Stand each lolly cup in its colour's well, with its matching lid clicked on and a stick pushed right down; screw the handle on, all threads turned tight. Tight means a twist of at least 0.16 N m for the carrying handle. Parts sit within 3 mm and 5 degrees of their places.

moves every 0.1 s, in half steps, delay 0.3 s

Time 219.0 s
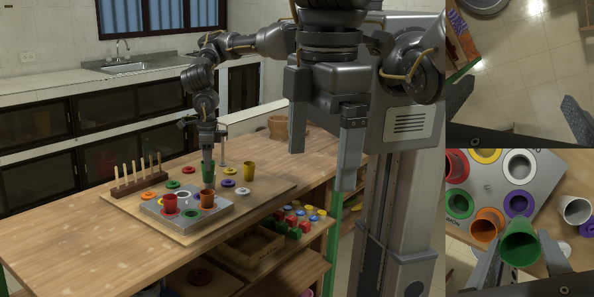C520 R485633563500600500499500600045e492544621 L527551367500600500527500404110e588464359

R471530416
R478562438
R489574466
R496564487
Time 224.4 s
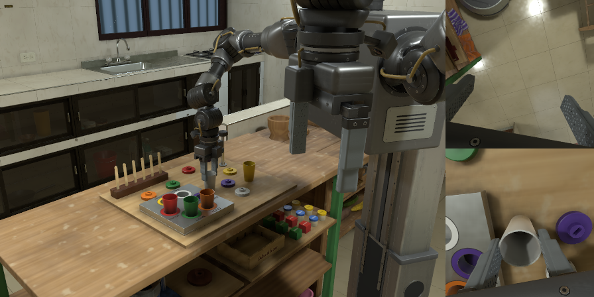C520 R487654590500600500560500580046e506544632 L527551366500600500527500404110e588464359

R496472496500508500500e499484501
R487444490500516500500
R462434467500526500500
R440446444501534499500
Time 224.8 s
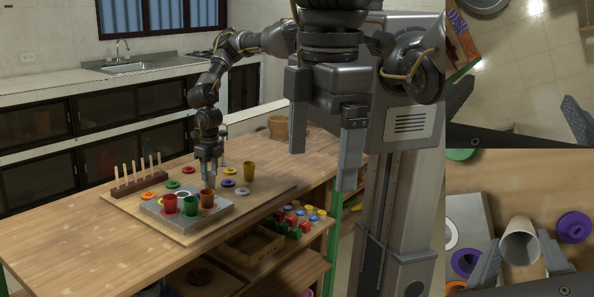C520 R487654590500600500560500580045e506544632 L527551366500600500527500404110e588464359

R418470426501540499500
R413492423501538499500
R424512432500530500500
R445520450499520501500
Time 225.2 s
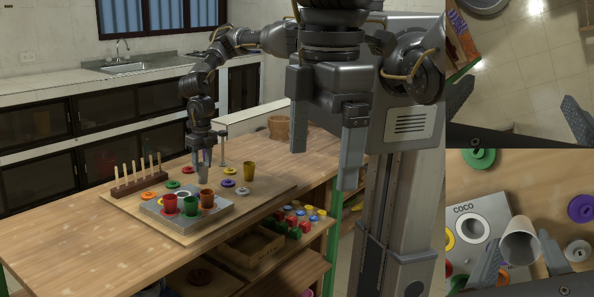C520 R479643583500600500574500567045e502540630 L527551367500600500527500404110e588464360

R473516476499510501500
hold
hold
hold
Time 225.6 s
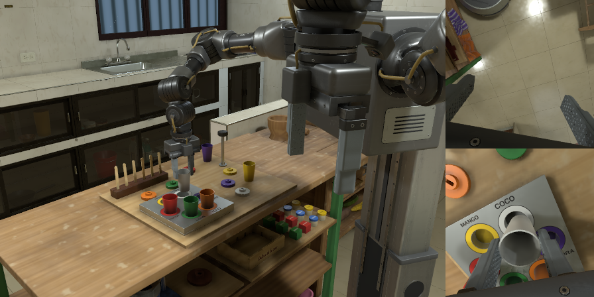C520 R465645570501600500586499552045e488543618 L526551366500600500527500404110e588464360

R499500499
R499502499
R497506500
R500514503500502500500
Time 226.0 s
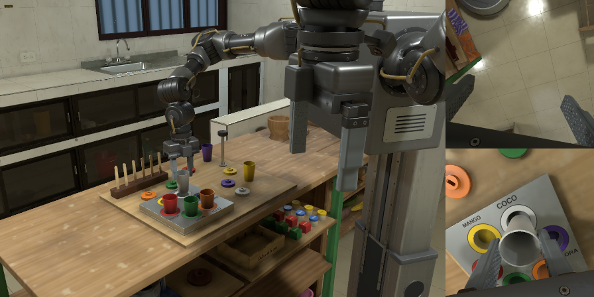C520 R465645570500600500586500551045e487543617 L527551367500600500527500404110e588464360

R500524503e493506490
R501528501
R499530501
R500524500
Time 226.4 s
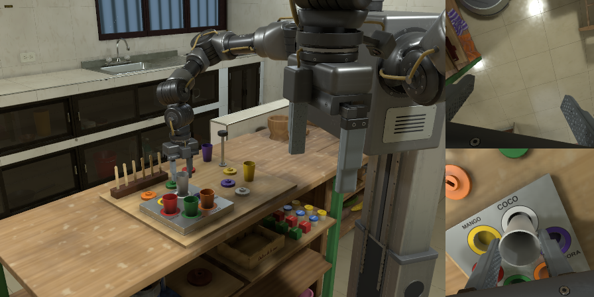C520 R464647570500600500586500551045e487544616 L527551366500600500527500404110e588464360

R500516500
R500506500501500501513
hold
hold
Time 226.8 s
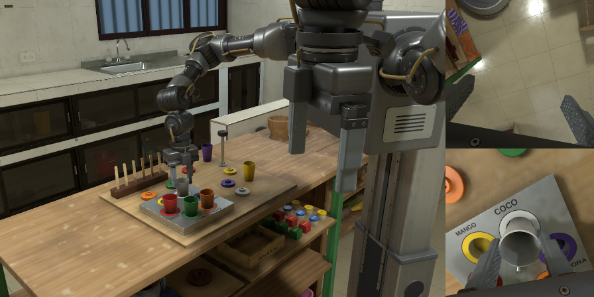C520 R464652570500600500586500551045e486546615 L527551366500600500527500404110e588464359

hold
hold
hold
R500476500
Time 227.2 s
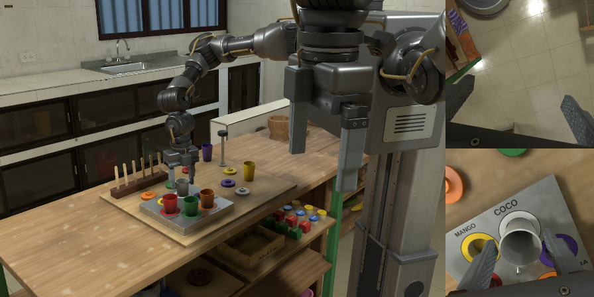C520 R464653570500600501586500551058e486546614 L527551366500600500527500404110e588464359

R501456507
R507454533
R515470567
R519484593
R522490608
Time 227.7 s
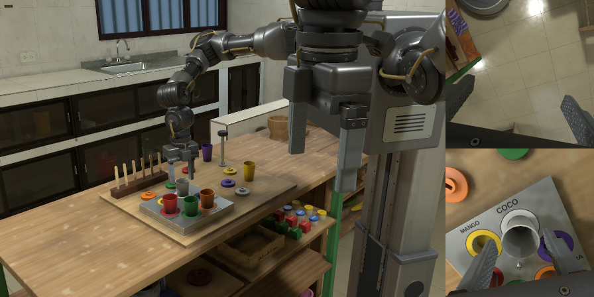C520 R464648571500600501586500551058e486544616 L527551366500600500527500404110e588464359

R522494613
R523496615500500500503
R522496613
R522496610
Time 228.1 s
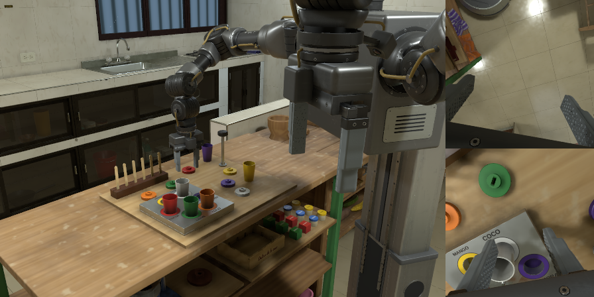C520 R468644590500600500586500551058e498540627 L527551367500600500527500404110e588464359

R522496613
R522496613
R522496613
R522496613
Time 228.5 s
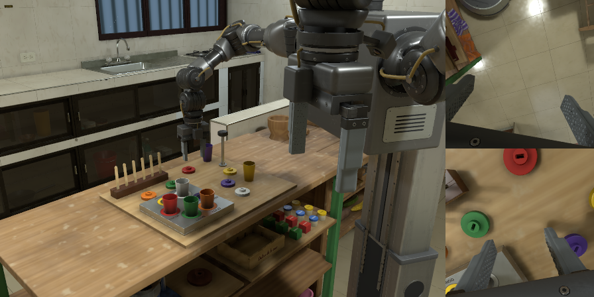C520 R472644610500600500586500551061e513538637 L527551366500600500527500404110e588464359

R522494613
R522494610
R522498610
R519502608
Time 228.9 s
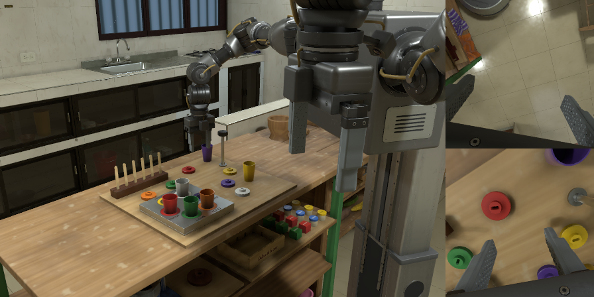C520 R477643635500600500586500551061e524535641 L527551367500600500527500404110e588464359

R518510589
R514514565
R507512535
hold
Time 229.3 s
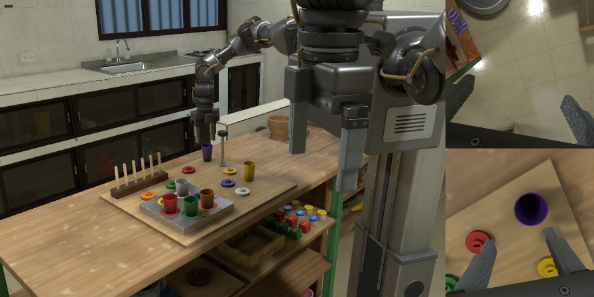C520 R481642654500600500586500551061e528534643 L527551366500600500527500404110e588464359

hold
hold
hold
hold
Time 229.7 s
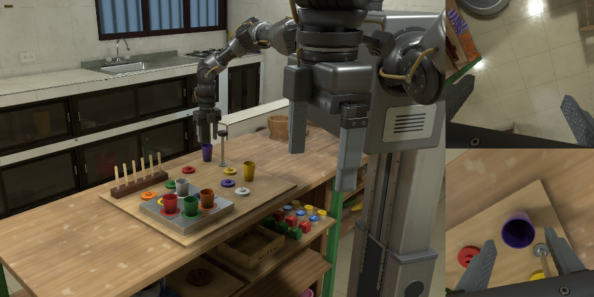C520 R483645663500600500586500551061e527535642 L527551367500600500527500404110e588464359

R499526499
R497548497499500499500
R497552497
R497538500500500500481
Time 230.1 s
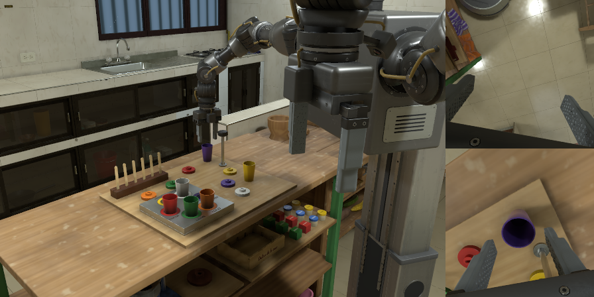C520 R483645663500600500586500551061e527535642 L527551366500600500527500404110e588464359

R500524500
hold
R501502499
hold
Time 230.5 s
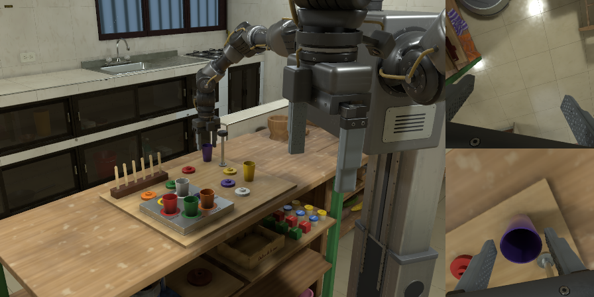C520 R482654663500600500586500551061e521539640 L526551367500600500527500404110e588464359

hold
hold
hold
hold
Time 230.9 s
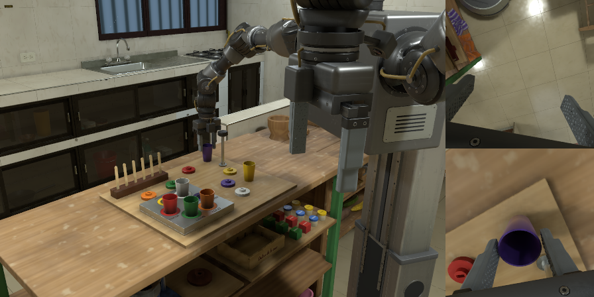C520 R483655663500600500586500551047e521540640 L527551366500600500527500404110e588464359

R500500500500500500495
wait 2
R497480489
R493462473
R486460441
R481472412
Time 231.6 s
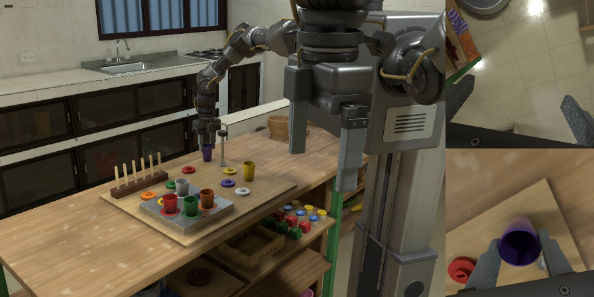C520 R482655663500600500586500551046e521540640 L527551366500600500527500404110e588464359

R477482394
R477490388
R481494387
R484494387
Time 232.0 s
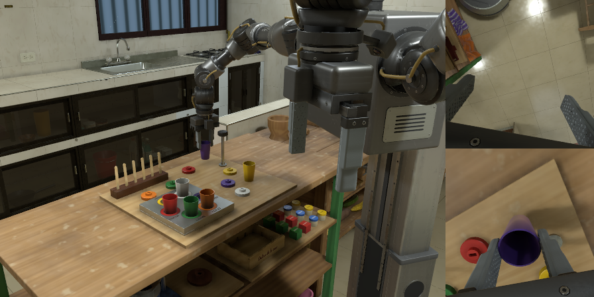C520 R480648653500600500586500551046e524536641 L527551367500600500527500404110e588464359

R489492390
R492492387
R499494388
R502494385
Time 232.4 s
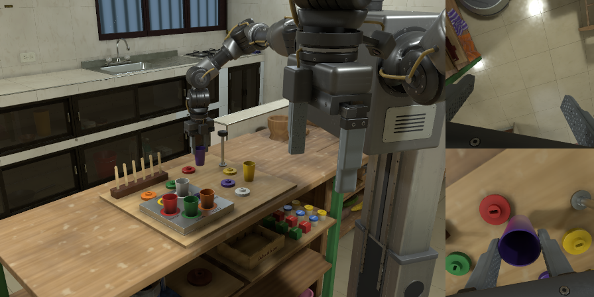C520 R476647633500600501586500551046e521537640 L527551366500600500527500404110e588464359

R506494387e449508474
R509492387
R514492388
R519494388
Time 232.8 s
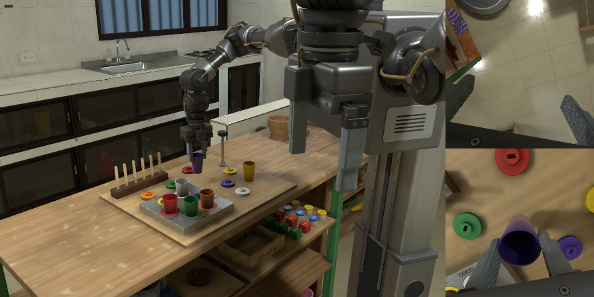C520 R475645608500600500586500551046e514539637 L527551366500600500527500404110e588464359

R523496390
R523498393
R520506412
R515514438
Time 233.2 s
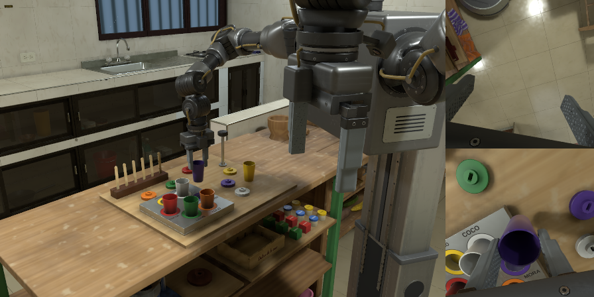C520 R477644585500600500586500551046e503542630 L527551366500600500527500404110e588464360

R509514469
R503506489
hold
hold
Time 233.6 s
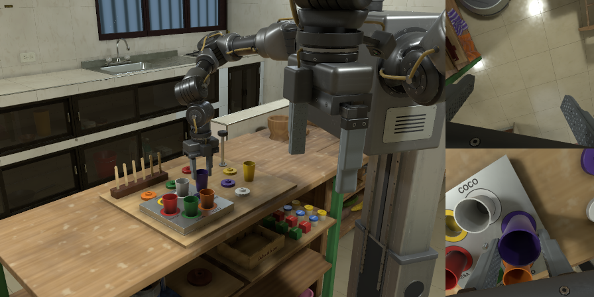C520 R481644569500600500586500551046e491547620 L527551366500600500527500404110e588464360

hold
R499504499
R499510499
R500520500
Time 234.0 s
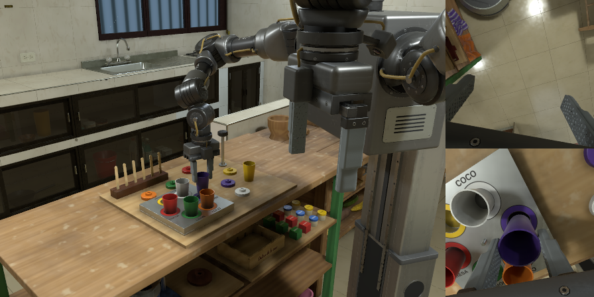C520 R482645566500600500586500551046e490547619 L527551367500600500527500404110e588464360

R500526503e497508494
R500530503
R500526500
R500520500
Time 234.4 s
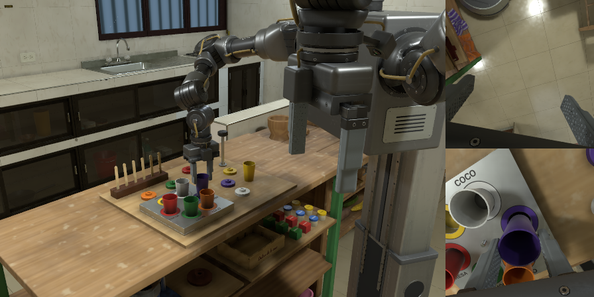C520 R481647566500600500586500551046e490548619 L527551366500600500527500404110e588464360

R499510499500498500512
R499504499
hold
hold
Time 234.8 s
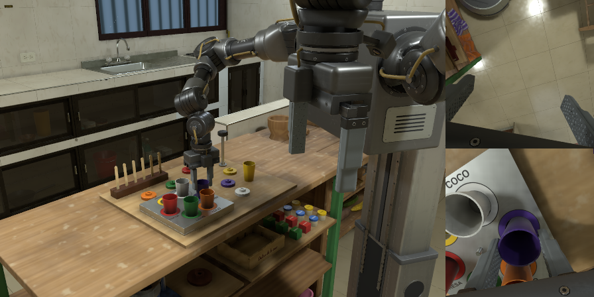C520 R481652566500600500586500551046e490551617 L527551367500600500527500404110e588464359

hold
hold
R501472501500502500500
R507448507
R525444528500508500500
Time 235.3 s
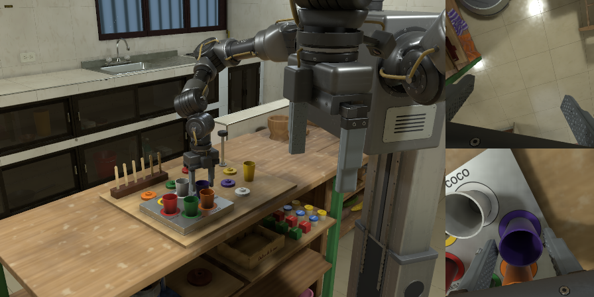C520 R481653566500600500586500551058e490551617 L527551366500600500527500404110e588464359

R551460554500514500503
R569476575500520500500
R577488587500520500500
R581496591500522500500
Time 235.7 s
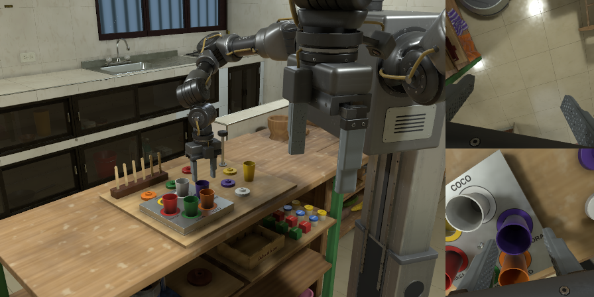C520 R484645569500600500588500548058e492547621 L527551366500600500527500404110e588464359

R581498591500522500500
R581498588500522500500
R583496590500522500500
R581498588500522500500e623450536 Le500500500
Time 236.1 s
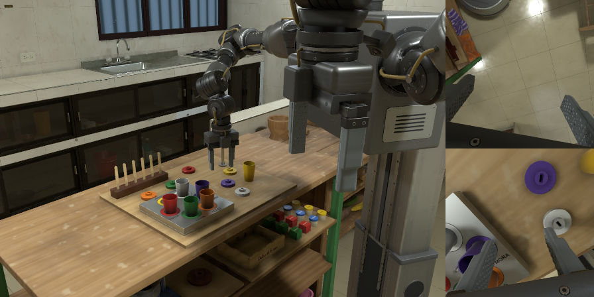C520 R500642586500600500594500535061e511541635 L527551367500600500527500404110e588464359

R579502588500520500500
R565512571500516500500
R548518554500510500500
R525514528
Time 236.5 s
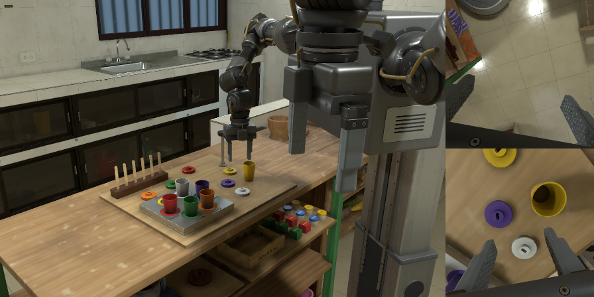C520 R516642604500600500598500520061e535532645 L527551366500600500527500404110e588464359

hold
R500500500
hold
hold
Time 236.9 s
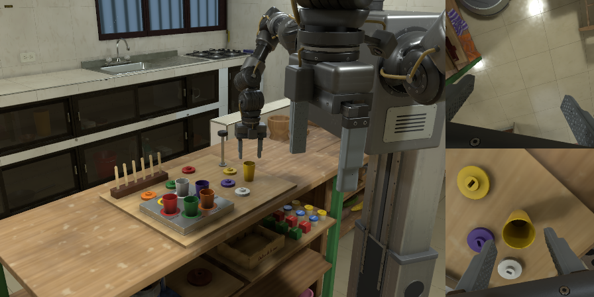C520 R524645613500600500599500514061e547527646 L527551367500600500527500404110e588464359

R499524499
R496546496
R494552497
R496540499500502500481
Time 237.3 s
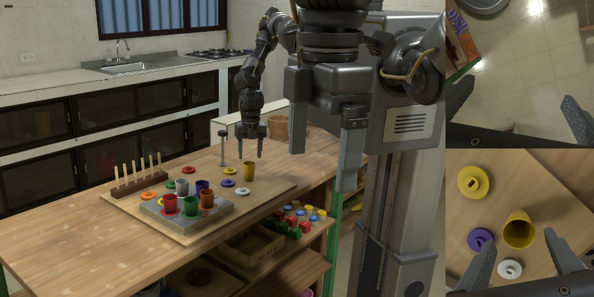C520 R524645613500600500599500514061e547527646 L527551366500600500527500404110e588464359

R499522501
R501510499500500500500e480504497
hold
R501500499
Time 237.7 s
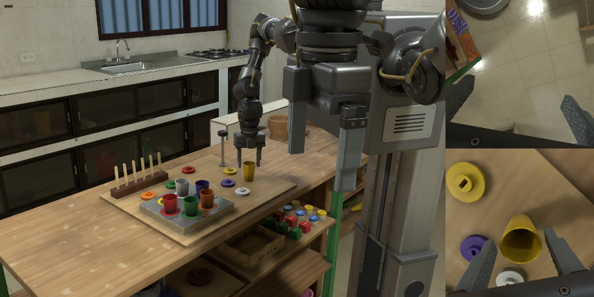C520 R523654613500600500599500514061e539531645 L526551367500600500527500404110e588464359

hold
R499500501500500500494
hold
hold
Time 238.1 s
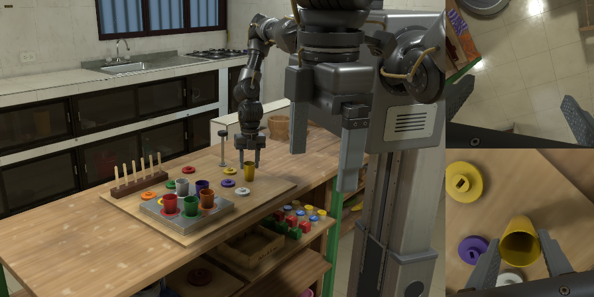C520 R524655613500600500599500514046e537532645 L527551366500600500527500404110e588464359

hold
R489478491
R473454479
R447446457
R427452440
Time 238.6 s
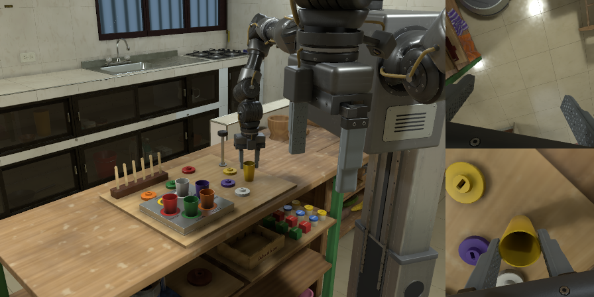C520 R524655613500600500599500514046e537532645 L527551366500600500527500404110e588464359

R411460430
R407466429
R406468427
R407468429
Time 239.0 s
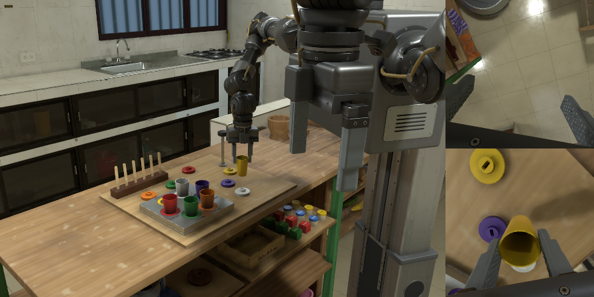C520 R514645605500600500599500514046e535531645 L527551367500600500527500404110e588464359

R410468429
R409468427
R407468426
R409468427
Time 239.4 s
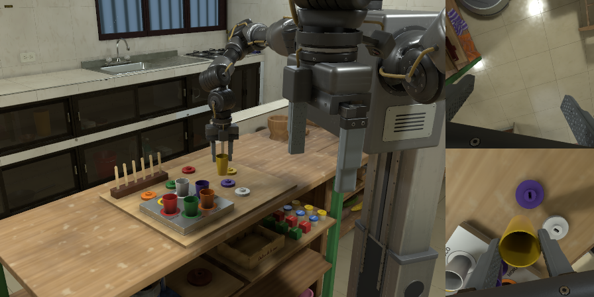C520 R496639592500600500599500514046e518537639 L527551367500600500527500404110e588464359

R409468427e411494433
R410470429e413474429
R410482431e416470420
R414500433e428484425
